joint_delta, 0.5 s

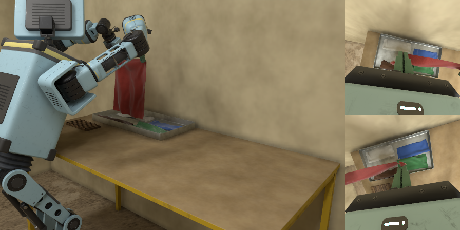R joints 146 19 -92 73 98 -94 -126, 603 -101 1197, 35 0 -94, -1 -100 0, 2. L joints 140 23 -82 84 79 -92 -119, 617 99 1202, 57 -1 -82, 0 -100 1, 2. Torso joints 408. Base. Camera -650 -1417 1366, 73 64 -26, 66 -75 1

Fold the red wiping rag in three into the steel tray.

R500502500502500500500498 L501499500500500498501498 B497536502
